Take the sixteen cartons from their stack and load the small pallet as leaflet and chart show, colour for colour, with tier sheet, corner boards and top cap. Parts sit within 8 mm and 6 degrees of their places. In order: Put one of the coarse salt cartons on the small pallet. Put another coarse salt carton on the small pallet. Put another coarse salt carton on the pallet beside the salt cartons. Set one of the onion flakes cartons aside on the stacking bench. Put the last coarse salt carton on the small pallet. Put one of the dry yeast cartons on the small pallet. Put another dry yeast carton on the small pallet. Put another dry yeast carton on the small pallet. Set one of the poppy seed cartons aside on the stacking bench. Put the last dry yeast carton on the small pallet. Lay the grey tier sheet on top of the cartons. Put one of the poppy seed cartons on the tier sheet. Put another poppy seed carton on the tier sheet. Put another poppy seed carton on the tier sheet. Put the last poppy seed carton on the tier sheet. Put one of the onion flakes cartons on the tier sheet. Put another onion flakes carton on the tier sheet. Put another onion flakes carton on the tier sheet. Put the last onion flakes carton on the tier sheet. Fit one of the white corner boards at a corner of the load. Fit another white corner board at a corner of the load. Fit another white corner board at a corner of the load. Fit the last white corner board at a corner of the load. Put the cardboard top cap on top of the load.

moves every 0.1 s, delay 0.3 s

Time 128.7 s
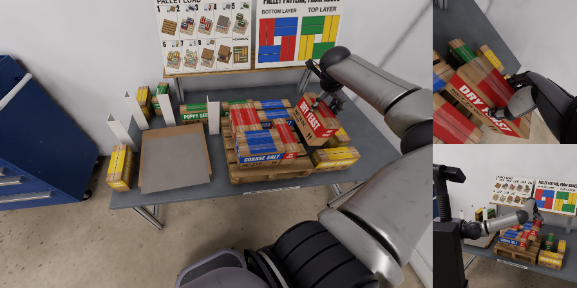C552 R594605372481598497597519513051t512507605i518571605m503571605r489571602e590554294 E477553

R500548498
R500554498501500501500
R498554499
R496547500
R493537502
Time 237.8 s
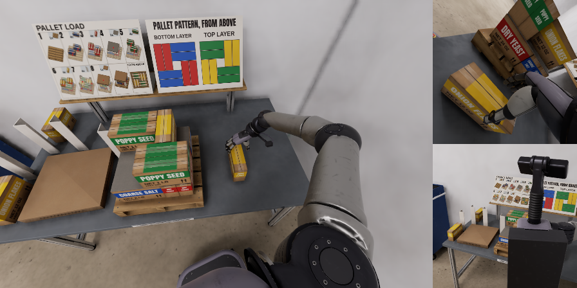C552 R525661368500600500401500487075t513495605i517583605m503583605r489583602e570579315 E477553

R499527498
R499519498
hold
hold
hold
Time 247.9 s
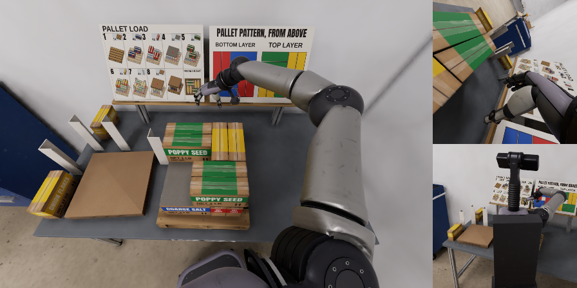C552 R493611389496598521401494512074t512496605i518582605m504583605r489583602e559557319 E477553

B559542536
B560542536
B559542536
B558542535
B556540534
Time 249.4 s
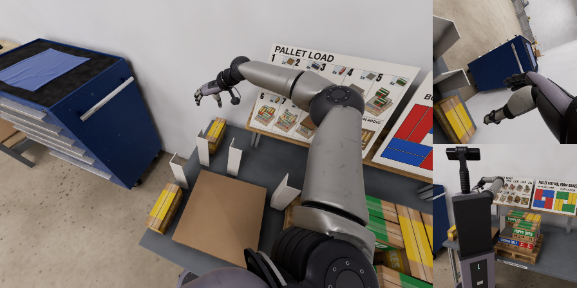C552 R493611389496598521401494512074t512496605i518582605m504583605r489583602e560556319 E477553

B508506505
hold
hold
hold
hold
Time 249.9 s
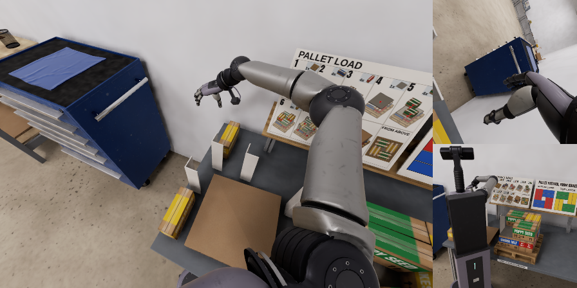C552 R493611389496598521401494512074t512496605i518582605m504583605r489583602e560556319 E477553

hold
R510500505504505498500
R524502511509510495500
R541511520514517492500
R550525524517520490500
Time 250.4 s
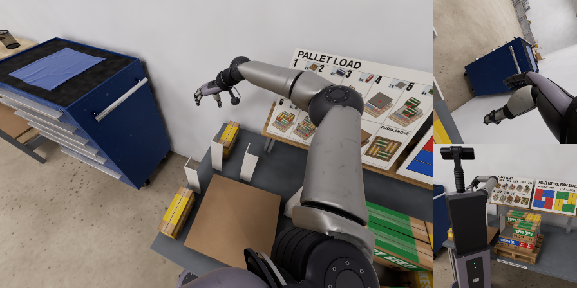C552 R494611389497597522401494513074t512496605i518582605m504583605r489583602e559556319 E477553

R547544523516519491500
R537560518513515493500
R523572511509509496500
R512578505
R505578498
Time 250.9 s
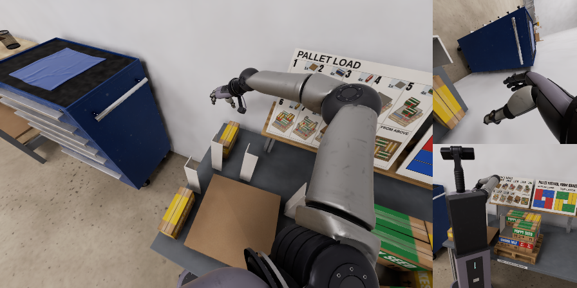C552 R511623399515591539406500535074t512496605i518582605m504583605r489583602e563554317 E477553

R504574493501501499500
R503563489
R503548488
R502530490
hold
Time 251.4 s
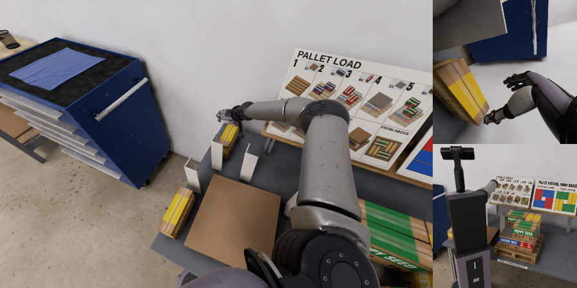C552 R515653399518589542408501539074t512496605i518582605m504583605r489583602e558569321 E477553

hold
hold
hold
hold
R500507499
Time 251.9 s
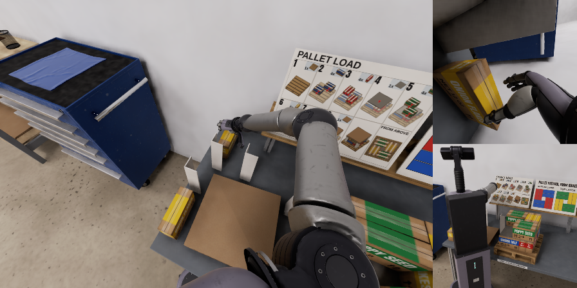C552 R516661397519589542408501539074t512496605i518582605m504583605r489583602e557573322 E477553

R499516499500500501500
R499523500
R500526501
R501524502
R502521502
R502514501
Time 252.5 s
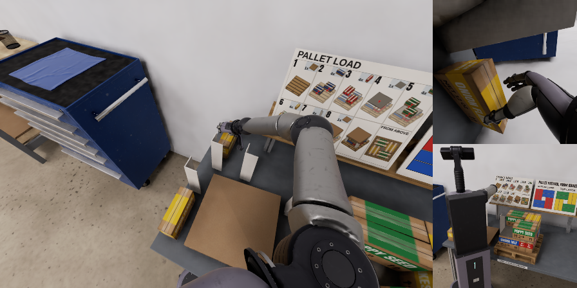C552 R515667397518589542408500539074t512496605i518582605m504583605r489583602e557580321 E477553

R501507500
hold
hold
hold
R500500499t500503500i500496500m500496500r500496500
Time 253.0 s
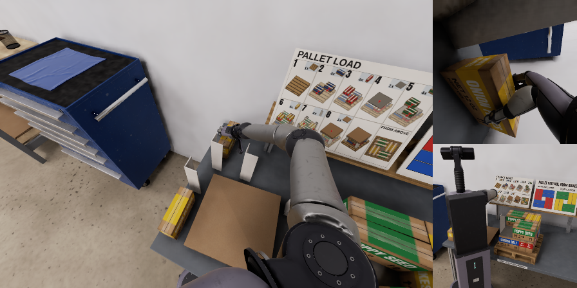C552 R516673398518589542408500539074t512496605i518582605m504583605r489583602e557588320 E477553

R501500500t500511500i500489500m500488500r500488500
R501500500501500499500i500489500m500488500r500488500
Rt500510500i500489500m500489500r500489500
Rt500502500i500501500m500500499r500495500
R500499499500500500500t501513500i500494500m500498500r500498500
Rt502529496i499486499m500493499r500497500
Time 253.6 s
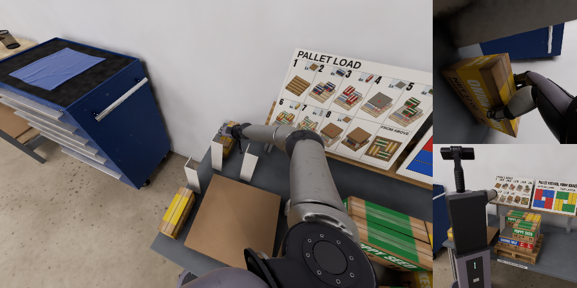C552 R516674398518589543408500539054t513505605i518572606m504572606r489571602e557588320 E477553

R500497499t503540491i499479497m500489498r500495499
R498487500t503538491m500489498
R498474502t503539489i500476495m500486497r501494499
R496457506r501494500
R496443508t500538489
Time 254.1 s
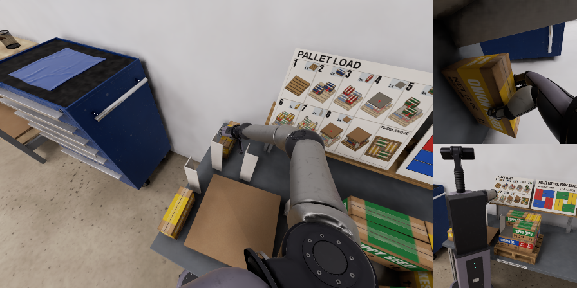C552 R516673398518589542408500539050t514508605i517571606m503571605r489571602e557588319 E477553

R496431508e510453501
R498422505t499536490i499479496m500488497
R499416502t499532492i499481497m500489498
R499413500t498528494i500483497m500491498r500496499
R499411498t498524496i500486499m501492499
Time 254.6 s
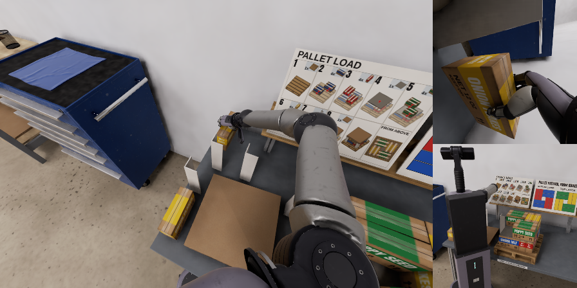C552 R515652401518589543408500539050t514508605i518570605m503570605r490570602e559572320 E477553

R499411496t497523497
R501411491500498500500i500488499m500493499r500497500
R503414483500494499500t498525496i500487498e523472478
R507420469500489498500t500532493i500483497m500491498r500496500e533481472
R511429454501484497500t501539490i499479496m500488497r500495500e542491467
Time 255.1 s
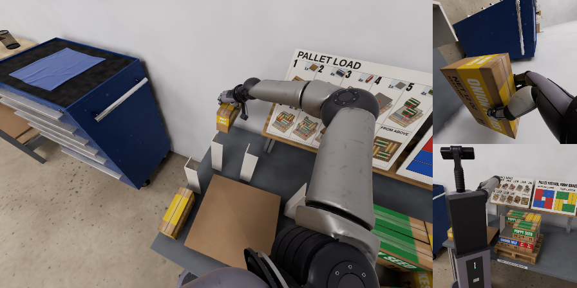C552 R515618401518589543408500539051t512506605i518570606m504570605r490570602e566553315 E477553

R516445438501478496500t502540489i499478496
R519461427501474495500t502541488i499477495m500486497r500494499
R520478422501472494500t502540488
R518489425500472495500t501537490i500479496m501487497
R514495437500476496500t500532493i500481497m501488498r501495500
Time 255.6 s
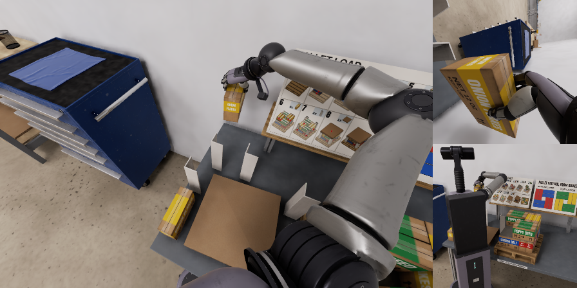C552 R520592383512588547402504518050t512507605i518570605m503570605r489570602e583550302 E477553

R510498452500482497500t500527495i500484498m500490498r501496500
R506499470500489498500t499522497i499487499m500492499r500497500
R503499484500494498500t499519498i499489499m500493499r500498500
Rt499518498i499490499
Rt500525496i500486498m500491498r500497500
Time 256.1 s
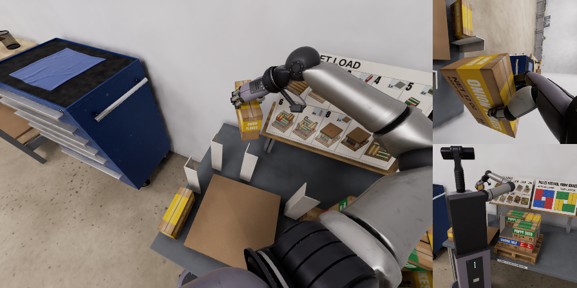C552 R526590360502587550401509489051t512507605i518570605m504570605r490570602e595565290 E477553

Rt501536492i500480497m500488498r500496499
Rt502541489i499477496m500486497r500495499
Rt502542488i499477495r500494499 B500501498
B498503492
Rt502539489i500478496 B496507483
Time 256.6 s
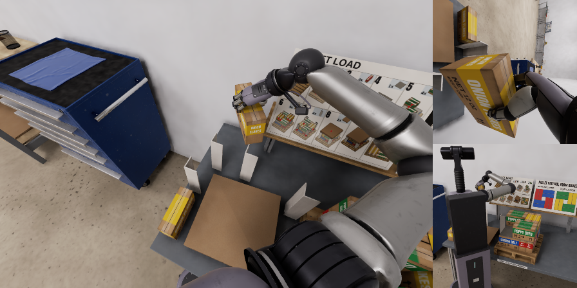C552 R526590359502587549401510486050t512507605i518569605m504570605r489570602e596566290 E477553

Rt501535492i500480497m500488498r501495500 B494512473
Rt500530494i500483498m500490498r501496500 B492516464
Rt500525496i499486498m500491498r500497500 B490519456
Rt499521497i499488498m500492498 B489522449
Rt499519498i499489499m500493499r500498500 B488525442
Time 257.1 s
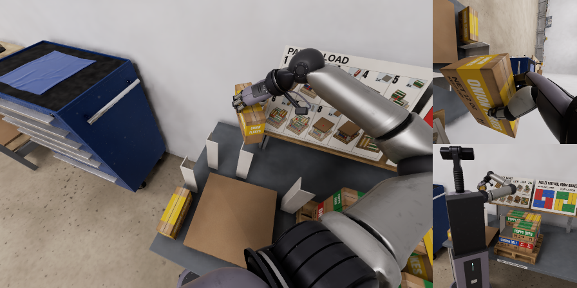C552 R526590359502587549401510486050t512507605i518570606m503570605r490570602e595566290 E477553

Rt500521497i500488499m500492499r500497500 B487528435
R498498498t500529495i500484498m500490498 B486531429
Rt502538490i500479496m501487497r500495499 B485533425
Rt502541489i499477496m501486497 B484534422
Rt502542488i499476495r501494499 B483535420
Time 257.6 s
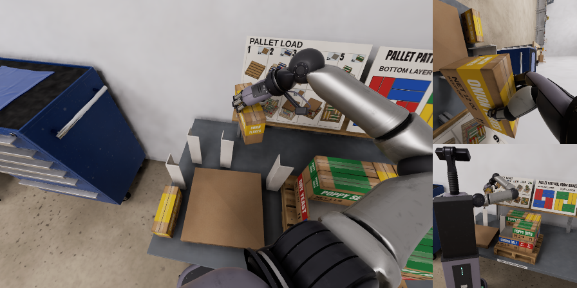C552 R526590359502587549401510486051t512507604i518570605m503570605r489570602e595566290 E477553

Rt502540489i499477496m500486497 B483536418
Rt501537490i499479496m500487497r500495500 B484536417
Rt501532493i499482497m500489498r500496500 B484536418
Rt500528495i500484498m500490498 B484535421
Rt500525496i500486498m500491498r500497500 B484534424
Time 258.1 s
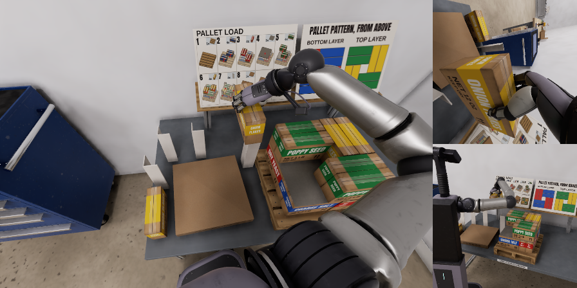C552 R526590359502587549401510486050t512507605i518569605m504570605r490570602e595566290 E477553

Rt500523497i500487499 B485532427
Rt500522497i499488499m500492499 B486530432
Rt500524497i499487499 B488527438
Rt500532493i499482497m500489497r500496499 B489524444
Rt501539490i500478496m500487497r501495499 B490520452
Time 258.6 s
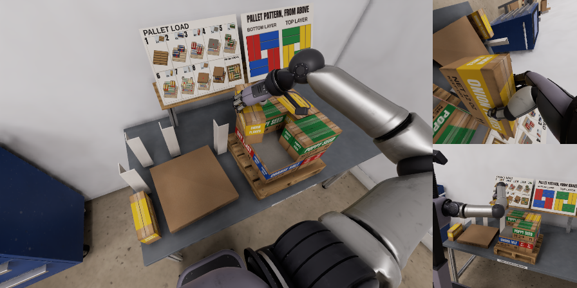C552 R526590359502587549401510486051t513506605i518570605m504570605r489570602e595566290 E477553

Rt502541488i500476495m500486496r501494499 B491517460
Rt502542488m500486497 B493514468
Rt501539489i499478496 B495510477
Rt501536491i499480496m500488497r500495500 B497505487
Rt500530494i499483498m500489498r500496500
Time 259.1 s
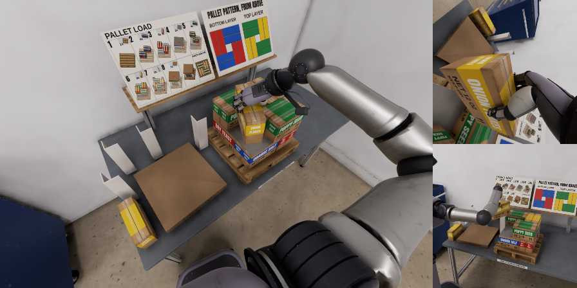C552 R526590359502587549401510486050t513507605i518569605m503570605r490570602e595566290 E477553

Rt499525496i499486498m500491498r500497500
Rt499521497i499488499m500492499
Rt499519498i500489499r500498500
Rt499521498i500488499
Rt500530495i500484498m501490498r500496500
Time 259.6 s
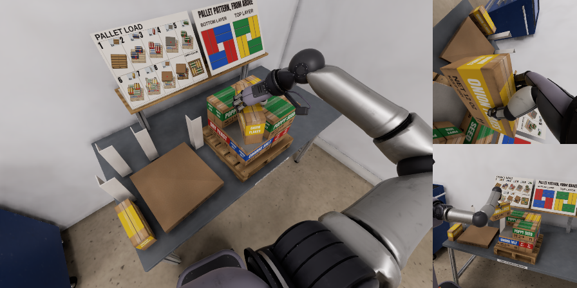C552 R526590359502587549401510486051t513507605i517570605m503570605r490570602e595566290 E477553

Rt501540490i499478496m501487497r500495499
Rt502542487i499476495m500486496
Rr500494499
Rt501540488
Rt501538490i500477496m501486497
Rt500534492i500480497m501488497r501495500
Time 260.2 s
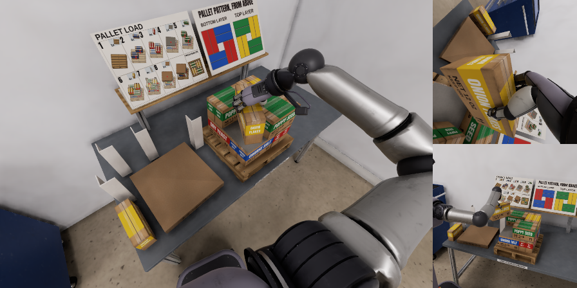C552 R526590359502587549401510486050t513507605i517570605m503570605r489570602e595566290 E477553

Rt499527495i500484498m501490498r501496500
Rt498521497i500488499m500492499r501497500
R501498504500496499500t498517498i500490499m500493499r500498500
R505498511500490498500t498517498
R510498522500482496500t499524497i499487499m500491499
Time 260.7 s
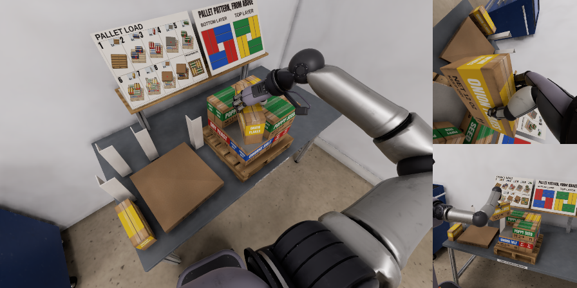C552 R526590359502587549401510486050t513507605i518570605m504570605r490570602e595566290 E477553

R514498532501475495500t500534492i499481497m500488497r500496499
R517498539501471494500t502542488i499477495m500486496r500495499
R517497541501469494500t502542488
R513501534502473495500r500494500
R508507525502480497500t501539490i499478496m500487497r500495500
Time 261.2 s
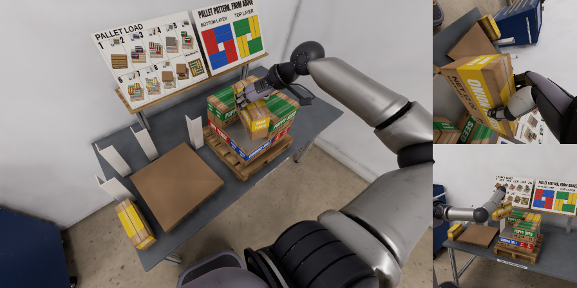C552 R529590366496587549407514467050t512507604i518569605m504570605r490570602e590557295 E477553

R504508514502488498500t501534492i499481497m500488497
Rt500529495i500484498m500490498r501496500
R501501501t499523497i500487499m500492499r501497500
Rt499520498i500489499m500493499
Rr500498499
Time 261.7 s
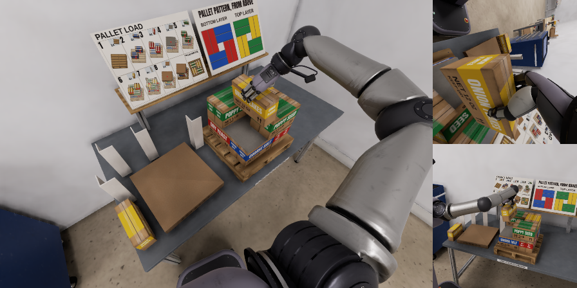C552 R534593378486587547422519441050t512507605i517569605m503569605r489570602e580551304 E477553

Rt500526496i500486498m500491498r500497499
R500501498t502538491i499479497m501487497r500495499
R500512498502499501500t502542487i499477495m501486496
R500527497502498501500
R500542497503498501500t502541488
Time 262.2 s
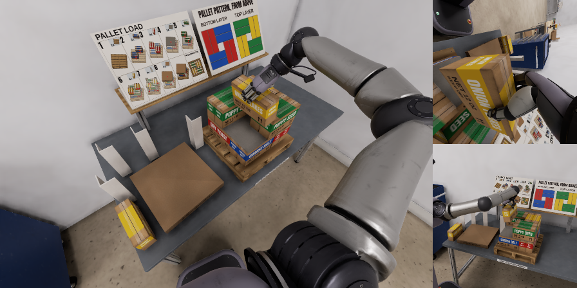C552 R534593378486587547422520440050t512506605i518569606m504570605r490570602e580551304 E477553

R500552498502498501500t502539490m500486497
R500557498t501534492i500480497m500488497
R500555499t500528495i500484498m500490498r500496500
R501548502t499521497i500488499m500492498r500497500e496516508
R502537505t499517498i500490499m500493499r500498500e494514509
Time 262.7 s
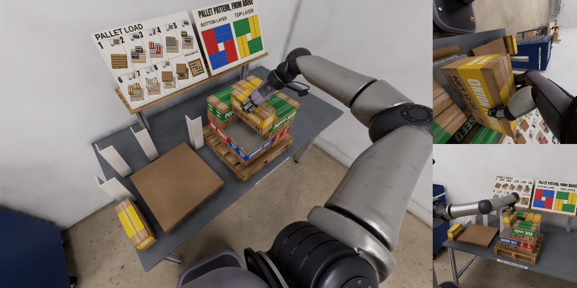C552 R534610378483586549423520439050t512507605i518569605m504570605r490570602e582557305 E477553

R502525507t499516498i500491499
R501516506t500524497i499487499m500491499r500497500
Rt501535492i499481497m500488497r500496500
Rt502542488i499477495m500486496r500495500
Rt502542488i499476495r500494499
